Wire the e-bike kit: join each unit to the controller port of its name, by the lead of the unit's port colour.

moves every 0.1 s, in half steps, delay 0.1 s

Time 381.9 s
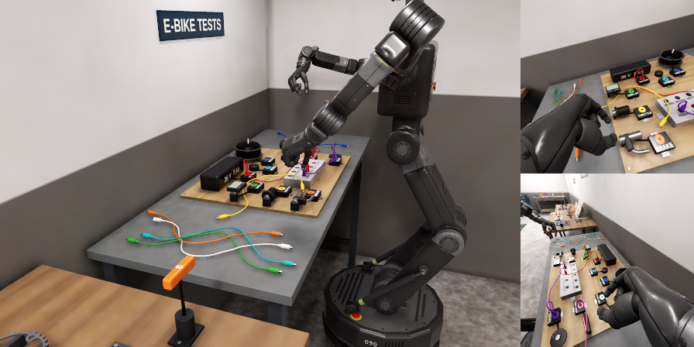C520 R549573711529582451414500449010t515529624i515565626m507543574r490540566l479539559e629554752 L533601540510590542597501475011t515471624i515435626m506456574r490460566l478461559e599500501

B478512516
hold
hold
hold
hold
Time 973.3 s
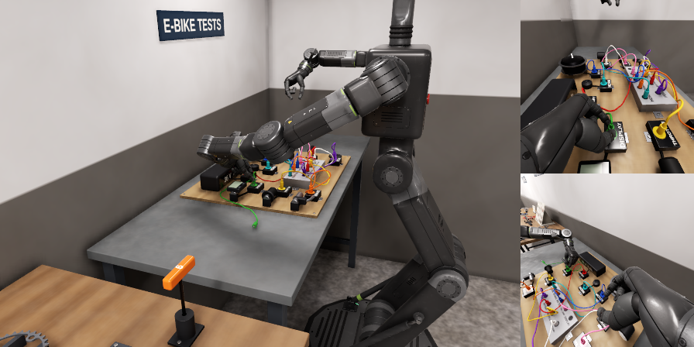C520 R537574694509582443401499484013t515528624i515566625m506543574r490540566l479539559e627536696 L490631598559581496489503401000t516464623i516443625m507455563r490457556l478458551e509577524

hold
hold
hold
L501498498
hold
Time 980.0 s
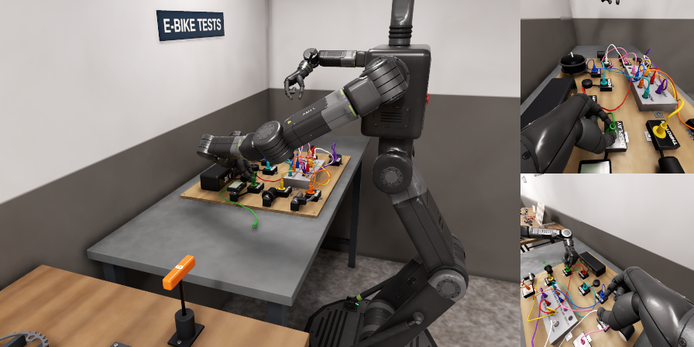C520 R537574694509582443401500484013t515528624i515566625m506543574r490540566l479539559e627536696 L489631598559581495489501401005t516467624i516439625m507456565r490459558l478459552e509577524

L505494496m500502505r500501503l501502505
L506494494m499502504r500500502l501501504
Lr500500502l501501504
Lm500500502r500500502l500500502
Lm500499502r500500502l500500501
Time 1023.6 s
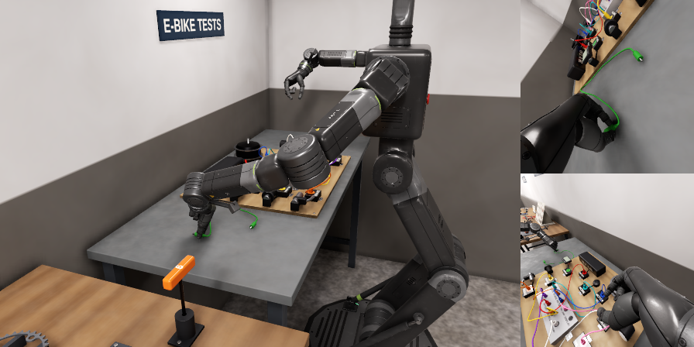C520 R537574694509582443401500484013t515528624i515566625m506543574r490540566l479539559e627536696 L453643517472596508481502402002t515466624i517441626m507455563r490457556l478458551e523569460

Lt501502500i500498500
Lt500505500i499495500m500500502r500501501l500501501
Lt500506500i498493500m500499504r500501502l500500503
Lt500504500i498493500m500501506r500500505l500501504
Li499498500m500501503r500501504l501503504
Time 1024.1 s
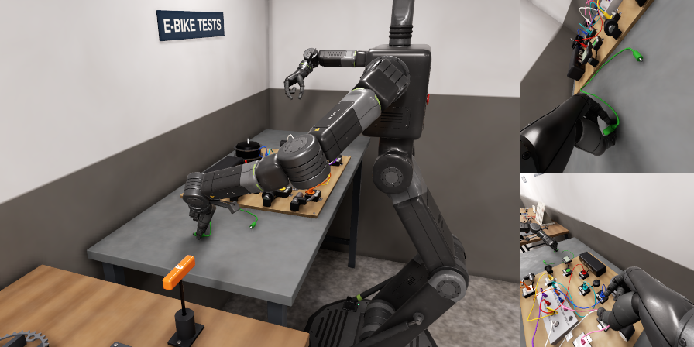C520 R537574694509582443401500484013t515528624i515566625m506543574r490540566l479539559e627536696 L453643517472596508481502402011t514471624i515434625m507455567r490458558l478459554e523569460

Lm500502505r500501507l501502505
Lt501500501m499501505l501501503
L501496498502502501500i500501500m499500505
L504494498503502509500m500500502r500500502l500500502
L505492496504504519500m500500501
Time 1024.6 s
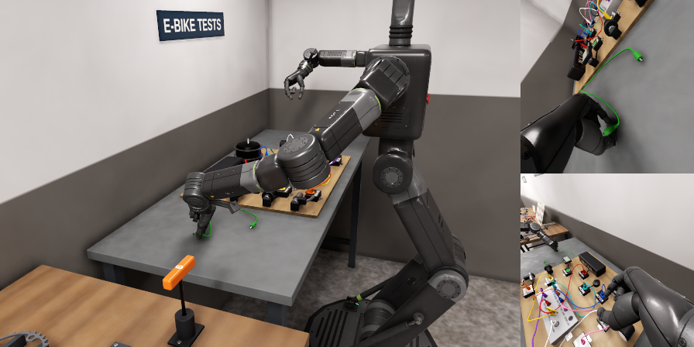C520 R537574694509582443401500484013t515528624i515566625m506543574r490540566l479539559e627536696 L453643517470595509480503402011t515471625i515435625m506457573r490459565l478461559e524569459

L507492497505506529500m500500501e528490468
L507492497508508536500e531492467
L509494497509508537500l501500500
L508496495511508538500
L508498495511508538500
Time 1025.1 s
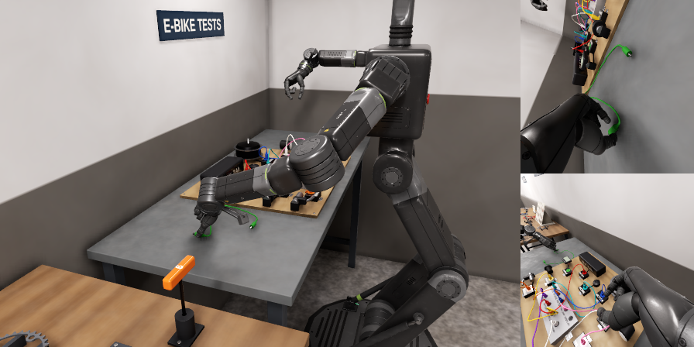C520 R537574694509582443401500484013t515528624i515566625m506543574r490540566l479539559e627536696 L453641517446582517474502403010t515471625i515435625m506457574r490459566l479461560e531568452

L507500497511506538500
L505500496510506533500
L504500498509506527500
L502500497505504518500
hold
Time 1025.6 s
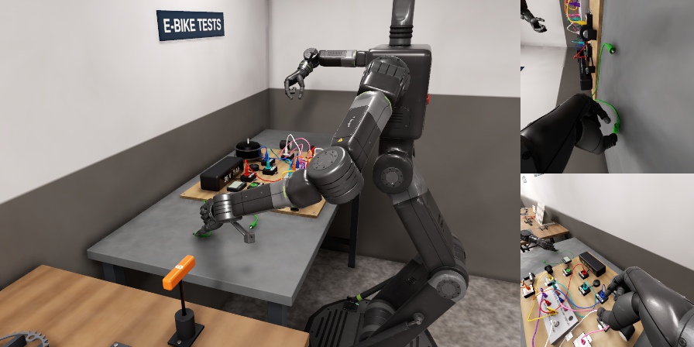C520 R537574693509582443401500484013t515528624i515566625m506543574r490540566l479539559e627536696 L454641516428565525469503405010t515471625i515435625m506457574r490459566l479461560e540574450

hold
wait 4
L502500501
hold
hold
hold
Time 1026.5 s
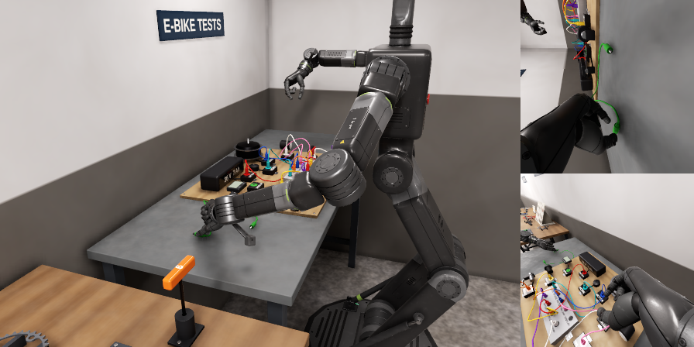C520 R537574693509582443401500484013t515528624i515566625m506543574r490540566l479539559e627536696 L454641517428564525469502405010t515471625i515435625m506457574r490459566l479461560e540575450

L498504499501504506500
L499508497503508509500
L499512497504512512500
L499510497504510512500e515534517
L501512498e514532516
L501514498502502504500e510526514
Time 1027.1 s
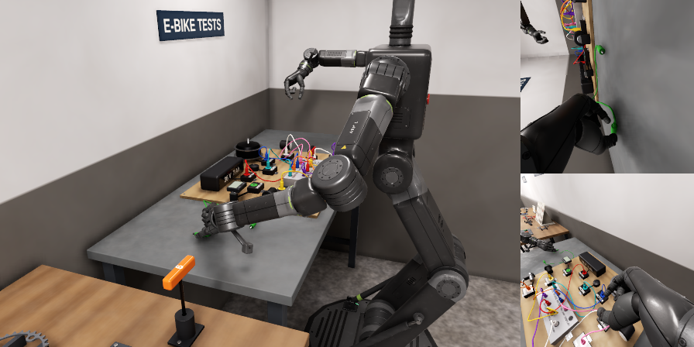C520 R537574693509582443401500484013t515528624i515566625m506543574r490540566l479539559e627536696 L454643516425558532462502407010t515471625i515435625m506457574r490459566l479461560e543581453

Le503514509
L500504500
hold
hold
hold
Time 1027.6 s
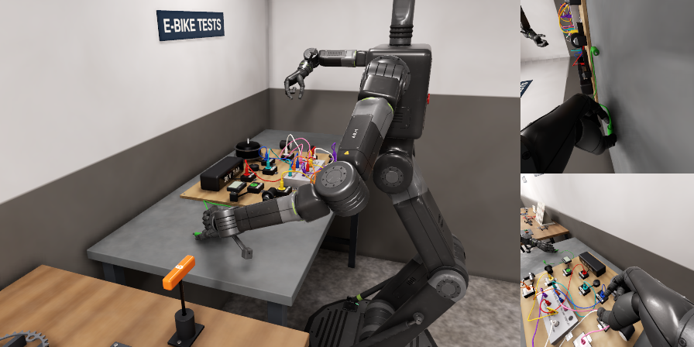C520 R537574693509582443401499484013t515528624i515566625m506543574r490540566l479539559e627536696 L454644516425557533462502408010t514471625i515435625m506457574r490459566l479461560e544583454

Lt501494500i500504500
L500498500e502506501
Lt501493500i500505500e505508503
Lt501494500i500505500
Lt501494499i500505500
L499498497t501495498i501504499
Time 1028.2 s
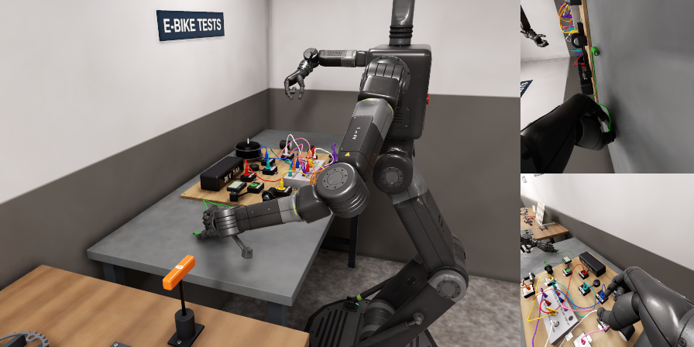C520 R537574693509582443401499484013t515528624i515566625m506543574r490540566l479539559e627536696 L454644517425557533462502408001t514465625i515440626m506457574r490459566l479461560e544584454

Lt502485495i502514495m500500498r500500498l500500498
Lt503477490i504523490m500500497r500500497
Lt502481493i503518493m500500497l501500497
Lt502487495i502513495m500500497r500500497
Lm500500497r500500497l501499497
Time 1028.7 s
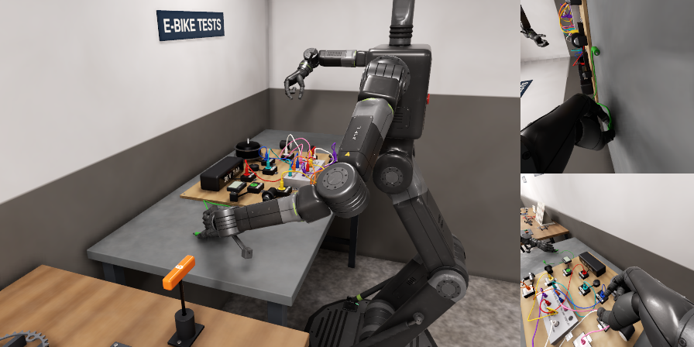C520 R537574693509582443401500484013t515528624i515566625m506543574r490540566l479539559e627536696 L454644516425557533462502408000t514463624i516441625m506456571r490460563l479461557e544584454

Lm500500497
Lt502486495m500500497r500500497l500500498
L500490500499500497500m500500497l500500498
L500474500498500496500
L497452501497500491500m500500497r500499497l500499498
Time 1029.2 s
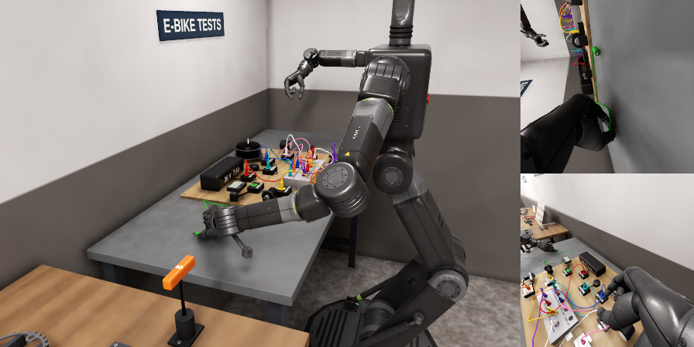C520 R537574693509582443401500484013t515528624i515566625m506543574r490540566l479539559e627536696 L454642516425558532462502408000t514464624i516441625m506456567r490460559l479460553e544583453

L501432503493498486500
L508416510491498477500
L519406522490496472500m500499498r500499499l500499499
L530408534488496466500
L540414545488494464500
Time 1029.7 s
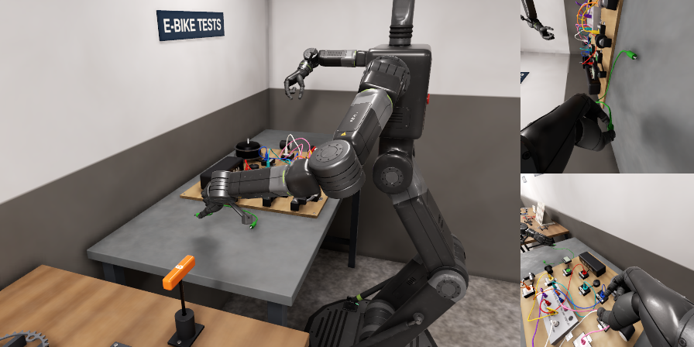C520 R537574693509582443401500484013t515528624i515566625m506543574r490540566l479539559e627536696 L457624520437574526464502407000t514464624i516441625m506455563r490458557l478458551e538565446

L546420551487494461500r499499499
L550426556485494460500
L555436559487494458500
L558446566487492458500
L562458571488492456500
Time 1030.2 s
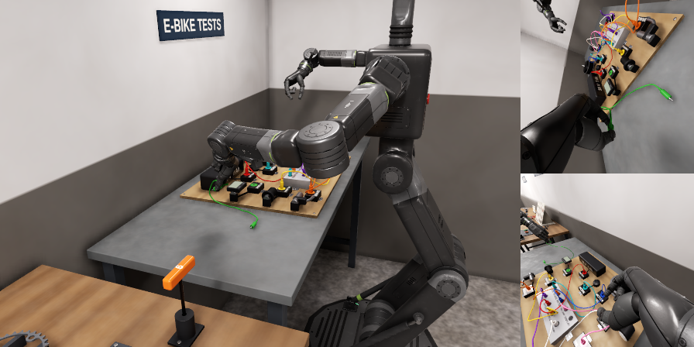C520 R537574693509582443401500484013t515528624i515566625m506543574r490540566l479539559e627536696 L471608533464592513469501405000t514464624i516441625m506455563r490457556l478458551e530559449

L562468573488494456500
L566478576489494457500
L564486577488494459500
L563490579490494460500
L561494579490494460500
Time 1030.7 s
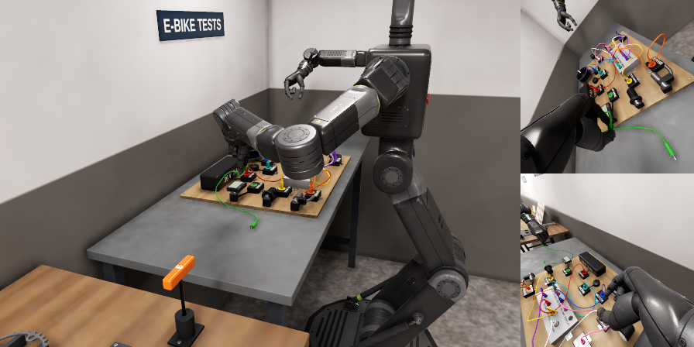C520 R537574694509582443401500484013t515528624i515566625m506543574r490540566l479539559e627536696 L487604551497600502475501403000t514464624i516441625m506455563r490457556l478458551e519564462

L557498582491494459500e458520573
L552502586491494459500
L541508591492494461500
L534512595492494461500
L522518595492492464500
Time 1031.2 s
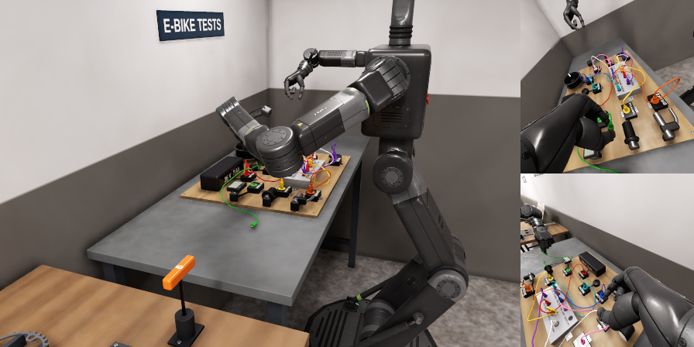C520 R537574694509582443401500484013t515528624i515566625m506543574r490540566l479539559e627536696 L500605573530595495480501402000t514464624i516441625m506455563r490457556l478458551e509570483

L514520597494492465500
L498526592495492471500
L477528587496494476500
L454532575498494484500t502485495i502514495
L434534562500494493500t503482493i503517493
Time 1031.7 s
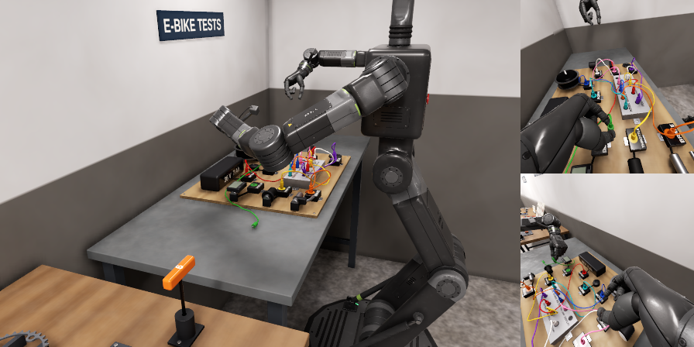C520 R537574694509582443401500484013t515528624i515566625m506543574r490540566l479539559e627536696 L498611595552585493486500401000t514464624i516441625m506455563r490457556l478458551e506575509

L431542544500494500500t503479492i504520491
L447552527t503476490i504523489
L468554513501496503500t504473488i504525488
L486546503t505470486i502527486
L494528498t508471487
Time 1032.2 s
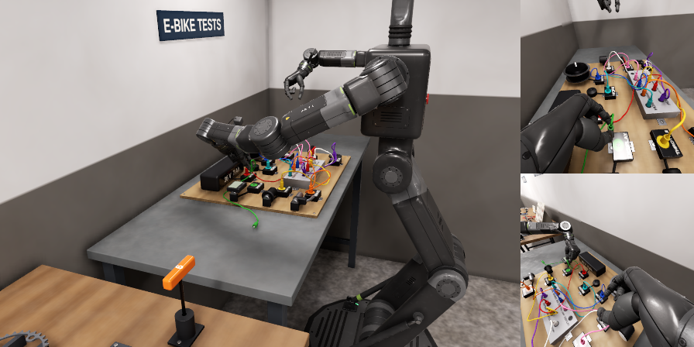C520 R537574694509582443401500484013t515528624i515566625m506543574r490540566l479539559e627536696 L487623603553584494489500401000t511463624i518443625m506455563r490457556l478458551e507574525

Lt508478491i502520491
Lt508486496i500512496m500500499r500499499l500500499
Lt508486496i501511496
L502498497500500500500
Lt503486495
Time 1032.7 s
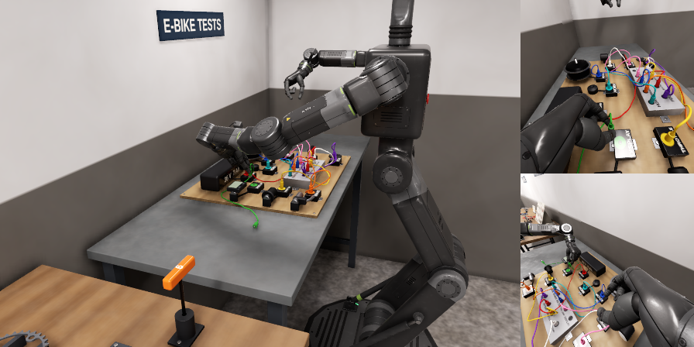C520 R537574694509582443401500484013t515528624i515566625m506543574r490540566l479539559e627536696 L486624602553585494489500401000t517463625i516441625m506455562r490457555l478458550e507574525

L502498497
Lt500487495i501513495
hold
hold
hold
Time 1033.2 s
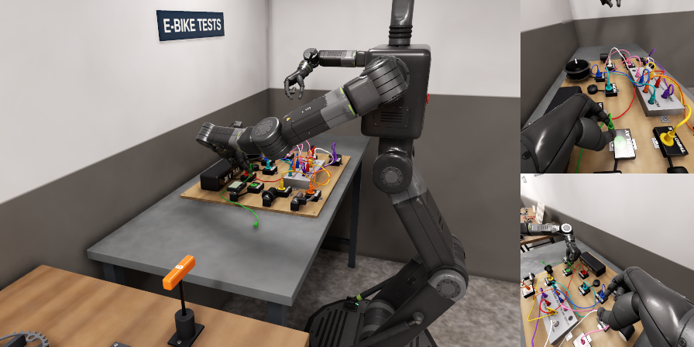C520 R537574694509582443401500484013t515528624i515566625m506543574r490540566l479539559e627536696 L486624602553585494489500401000t516464624i516441625m506455562r490457555l478458550e507574525

hold
L499496497
hold
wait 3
L508504488504500498500
L513510480507500493500
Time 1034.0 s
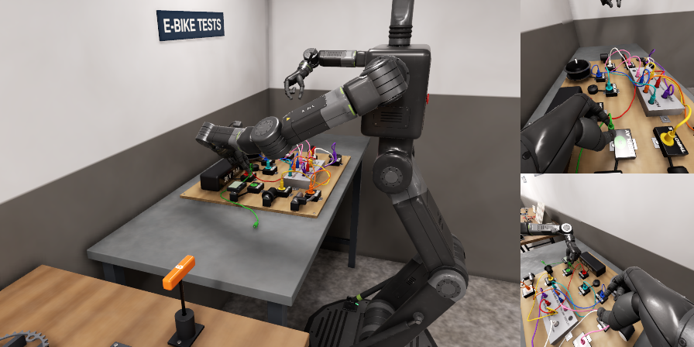C520 R537574694509582443401500484013t515528624i515566625m506543574r490540566l479539559e627536696 L486624602553585494489500401000t516464624i516441625m506455562r490457555l478458550e507574525

L516516475510500492500
L515514476510500492500
L511516483
L505516492
L503512499501500498500t500486495m500500501r500500501l501500501
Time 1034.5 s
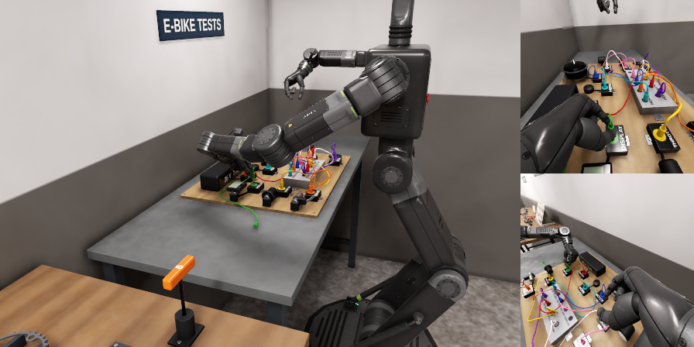C520 R537574694509582443401500484013t515528624i515566625m506543574r490540566l479539559e627536696 L489628598557582499489507401000t516464624i516441625m506455562r490457555l478458550e509579521

L503510499
L502508497
L500506496
L500504496
Lt501485495i503515494
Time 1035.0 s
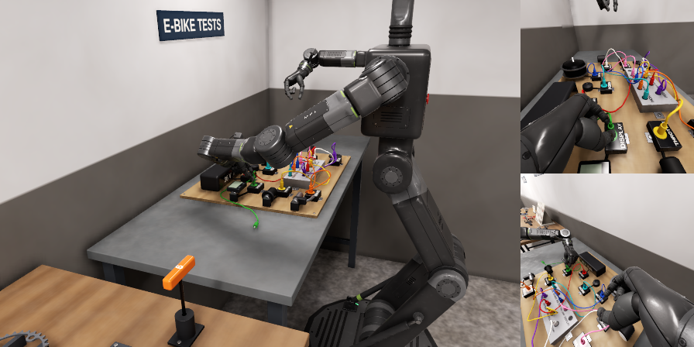C520 R537574694509582443401500484013t515528624i515566625m506543574r490540566l479539559e627536696 L489630598558582500489507401000t515463624i516441625m506455563r490457556l478458551e510579522

Lt501482494i503518493
Lt501479492i504521491
Lt501476491i504523490
Lt502474489i504526488
Lt502471487i502528486
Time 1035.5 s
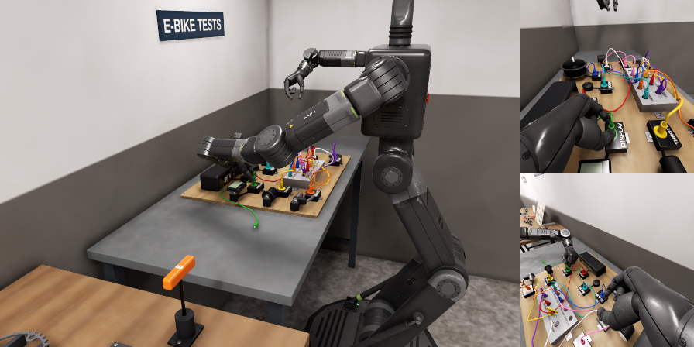C520 R537574694509582443401500484013t515528624i515566625m506543574r490540566l479539559e627536696 L489631598558582500489507401000t515463624i518442625m506455563r490457556l478458551e510579522

Lt503471487
Li505528486
hold
L502500497
hold
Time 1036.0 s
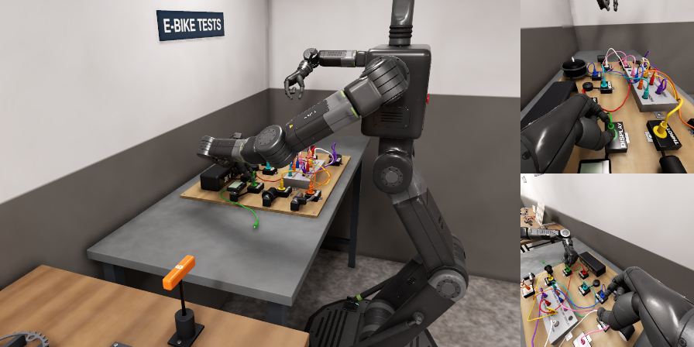C520 R537574694509582443401500484013t515528624i515566625m506543574r490540566l479539559e627536696 L489631598558582500489507401000t514463624i516442625m506455563r490457556l478458551e510579522

hold
L502502497
hold
hold
L500504496
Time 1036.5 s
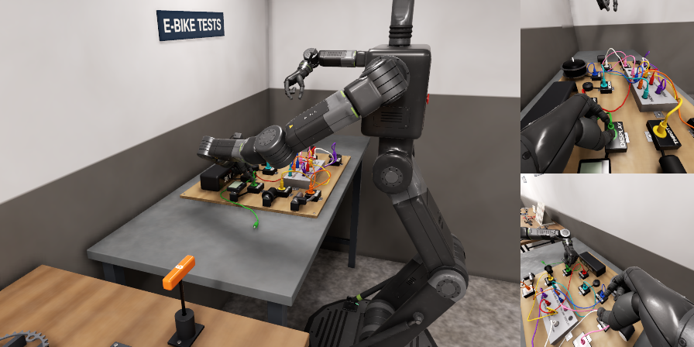C520 R537574694509582443401500484013t515528624i515566625m506543574r490540566l479539559e627536696 L489631598558582500489507401000t514463624i516442625m506455563r490457556l478458551e510579522

L502508494
L502512494
L503514495
L503514495
hold
